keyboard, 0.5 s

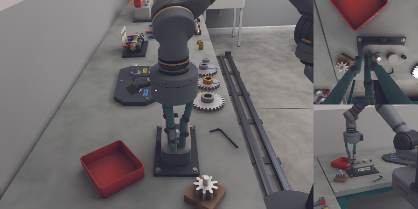R 23 439 514, 0 100 0, -64 0 77, 19. Camera 520, -3 54 84, 100 5 0

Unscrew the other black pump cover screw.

> f2 e8
